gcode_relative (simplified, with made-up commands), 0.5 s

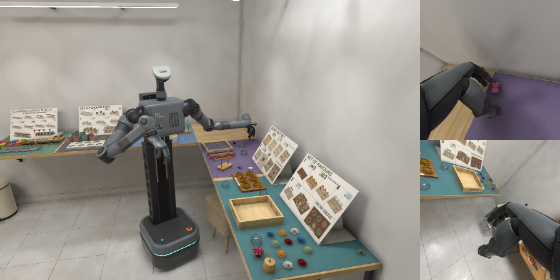R 469 -189 262, -1 -1 -100, 98 21 -1, 63, tips 17 7 124, 27 86 125, 6 86 125, -13 40 66. L 13 860 47, 1 -1 -100, 49 -87 1, 63, tips 17 -7 124, 27 -86 125, 6 -86 125, -13 -40 67. Base. Camera 1742 -675 871, -79 50 -35, 54 84 -1

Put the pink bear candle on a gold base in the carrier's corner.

T2 G91 G1 X-3.0 Y2.6 Z-4.4 A-0.1 B0.3 C1.3 S62.6
T2 M100 (index) -0.2 -1.1 0.5
T2 M100 (middle) 0.0 3.1 -0.9
